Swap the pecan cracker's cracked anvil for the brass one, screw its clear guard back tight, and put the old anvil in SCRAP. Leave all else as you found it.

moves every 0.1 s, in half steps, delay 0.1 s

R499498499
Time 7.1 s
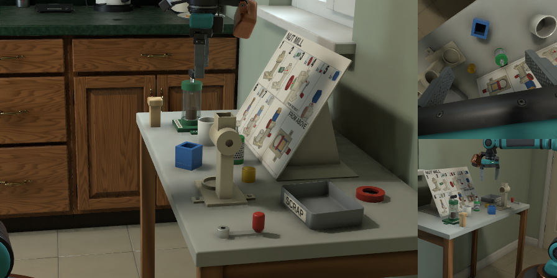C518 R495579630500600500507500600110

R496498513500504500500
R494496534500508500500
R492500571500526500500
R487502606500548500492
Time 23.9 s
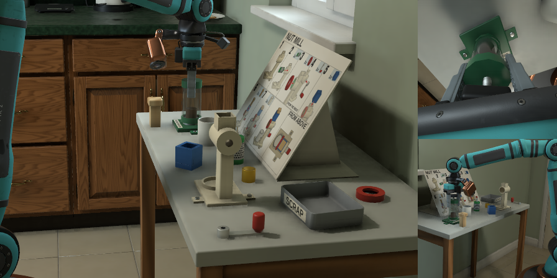C518 R489610704500600500520500402054

R499484501500432500500
hold
hold
hold
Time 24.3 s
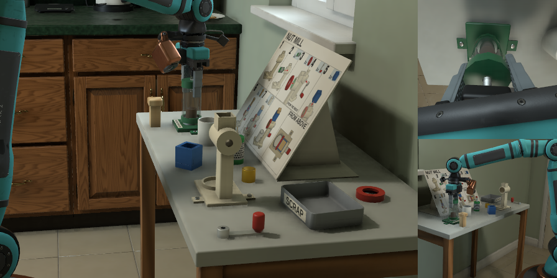C518 R489610704500600500547500412054

hold
R499482501
R499480501
hold
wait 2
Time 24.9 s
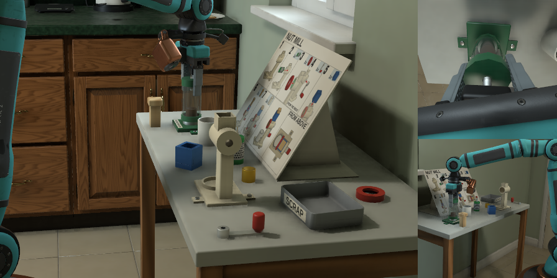C518 R489608705500600500548500412054

hold
hold
hold
R499480499
R499464499
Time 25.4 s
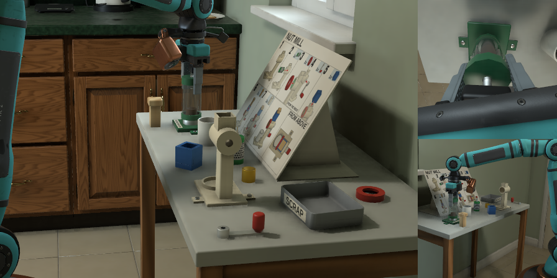C518 R489608705500600500548500412054

R499444499
R499438499
R499450499
hold
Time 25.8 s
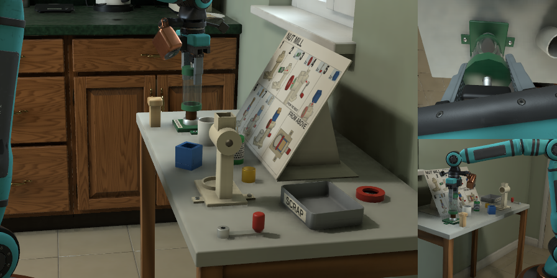C518 R489601705500600500548500412054

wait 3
R497494497
hold
R496492496
R496492496
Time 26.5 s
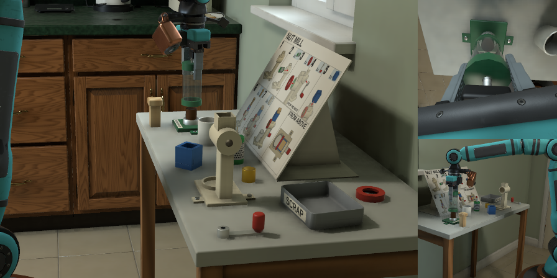C518 R489599704500600500548500412054

hold
hold
hold
R503488508
R510482524500498500500
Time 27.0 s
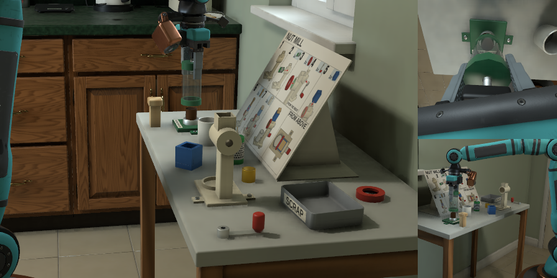C518 R489598704500600500548500412054

R524490549
R535508572500496500500
R548528596500496500500
R554542607501494499500
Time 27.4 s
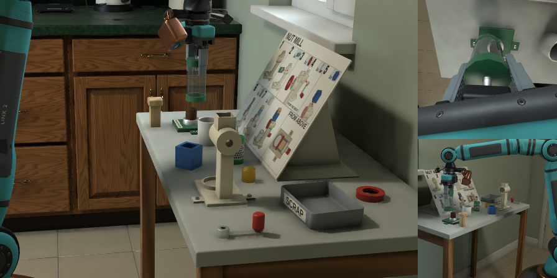C518 R493598713500600500549500413054

R552552606
R547556592501496499500
R533554566
R520548540
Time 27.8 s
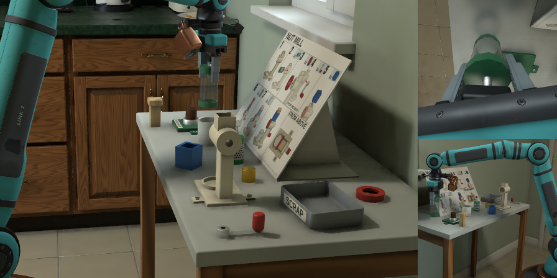C518 R501607729500600500551500414054

R508538517
R501530504
hold
R499508499
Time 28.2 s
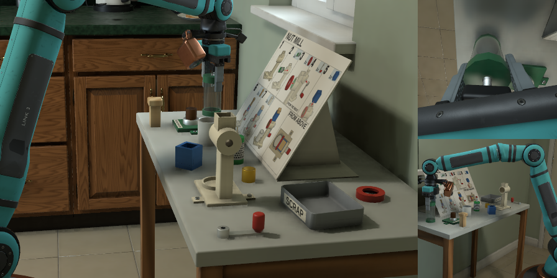C518 R503614733500600500552500414054

hold
hold
hold
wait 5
R499496499500498500516
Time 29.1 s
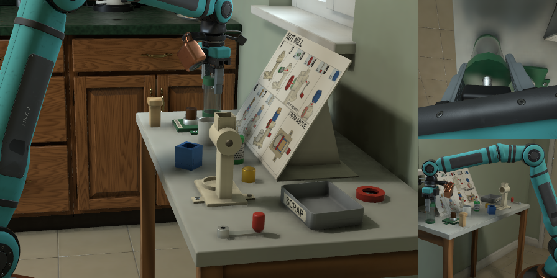C518 R503615733500600500552500414054

R497494497
hold
hold
hold
hold
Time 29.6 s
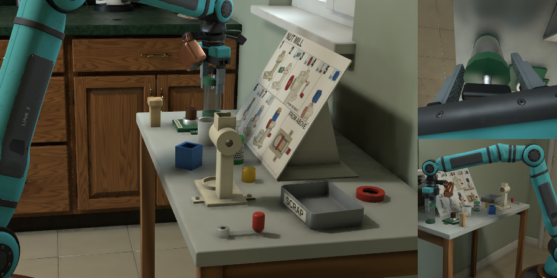C518 R503615733500600500552500415070

hold
R497476500
R497450500
R499416499
R497394497
R494398489
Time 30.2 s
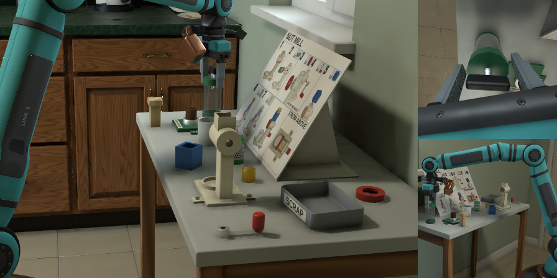C518 R503607733500600500552500415070

R487416479500502500497
R473454451
R460488424500504500487
R446524395500504500500
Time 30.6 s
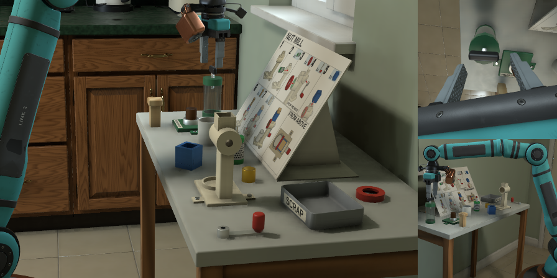C518 R502595730500600500552500415067

R439552383500506500493
R439584388
R448604402500504500500
R463612432
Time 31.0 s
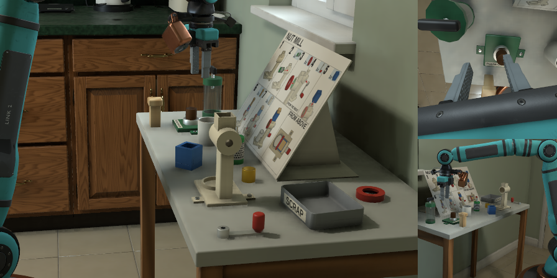C518 R493602713500600500550500413048

R479608459
R489588483
R496566493
R497536497500502500500
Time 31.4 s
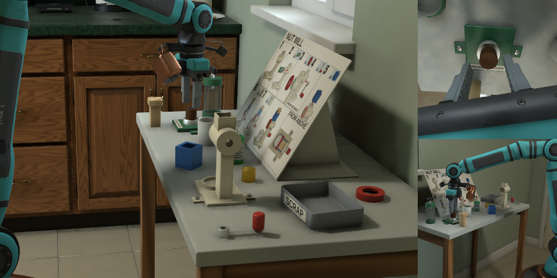C518 R489620705500600500549500413048

R497516497500502500473
hold
hold
hold
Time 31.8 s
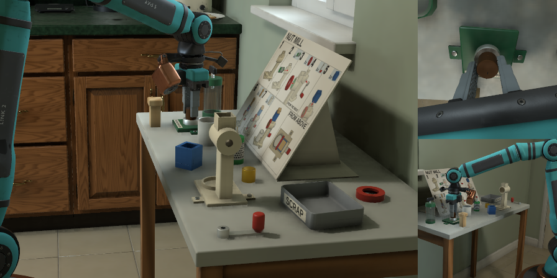C518 R489625704500600500548500412029

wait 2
R497486500
R497472500
R497456500
R497450500
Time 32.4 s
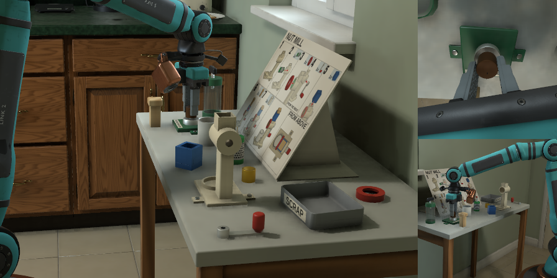C518 R489622704500600500548500412029

R499460499
hold
R500488497
hold
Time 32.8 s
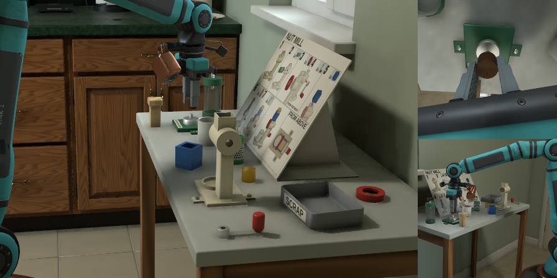C518 R489617704500600500548500412029

hold
hold
R492496477
R483498452500504500500
R470500414500506500500
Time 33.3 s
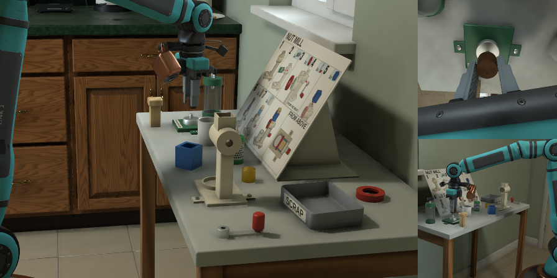C518 R488617703500600500548500412029

R460508384500510500500
R455520364500512500500
R455534361500514500500
R463548387499512499500
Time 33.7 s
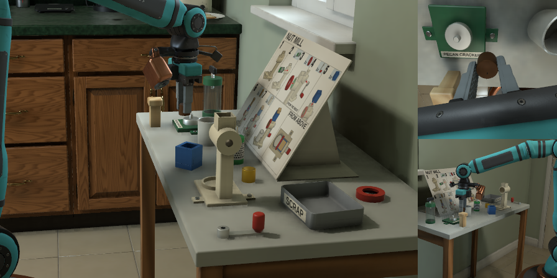C518 R484619688500600501544501410029

R473556422
R486554458497504500500
R493542482
R496524493
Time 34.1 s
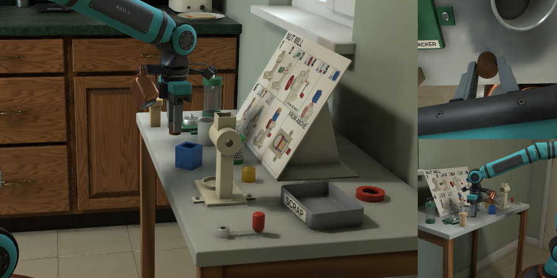C518 R479627673500600500539500408029

R497510497
hold
hold
hold
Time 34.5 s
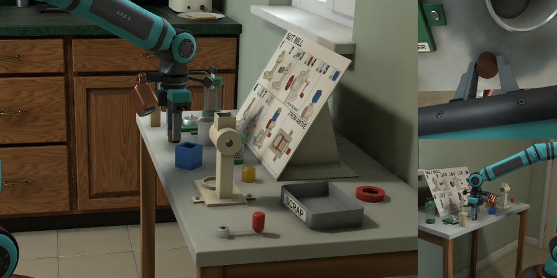C518 R479631672500600500539500408029

R499496499500500500517
hold
R496496499
hold
hold
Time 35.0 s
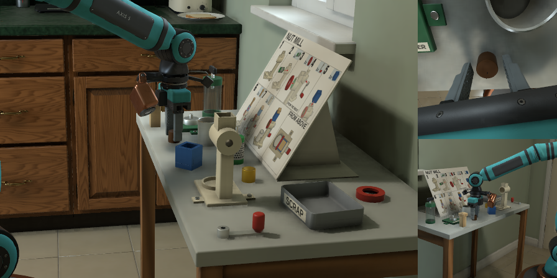C518 R479631672500600500539500408046

R499496499
hold
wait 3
R499474499
R500450494501502499500
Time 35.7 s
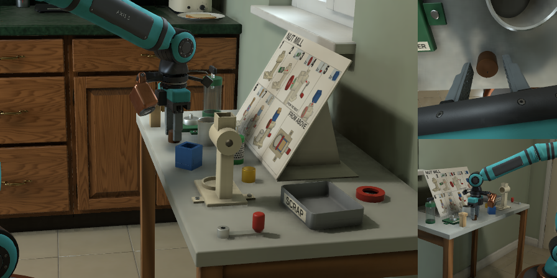C518 R479631672500600500539500408046

R510416482501508499500
R524398459500514500500
R547398425500526500500
R565410395500534500503
